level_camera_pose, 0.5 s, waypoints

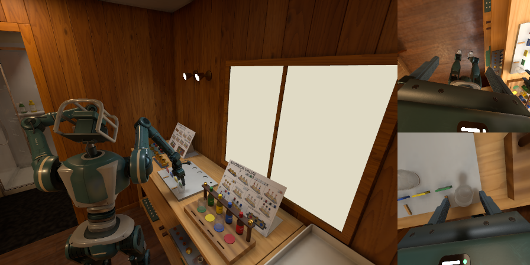R -128 774 1096, 16 98 10, 53 1 -85, 70. L -694 458 1140, 0 100 0, 99 0 16, 110. Base. Camera 893, 0 34 94, 100 0 0
R468694524516598510553501415070 L326615535500600500599500516110 B500500500

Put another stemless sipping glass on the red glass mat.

R467710525515599509554500416070
